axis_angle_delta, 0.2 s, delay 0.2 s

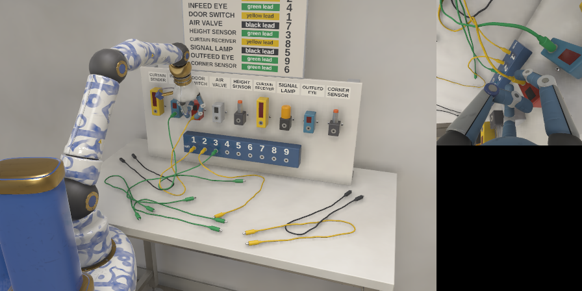R 593 -250 226, 29 -10 -95, 90 -30 30, 28, tips 0 28 102, 17 9 146, -17 10 146. Base. Camera -887 -382 781, 91 2 -41, 1 -100 -2

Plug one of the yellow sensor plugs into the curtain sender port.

position: -5.0 -0.8 1.5; rotation: 0.02 0.06 1.00 15.4; gripper: 2.8; thumb: 0.0 0.0 0.0; index: 0.1 0.0 0.0; middle: 0.0 0.0 0.0
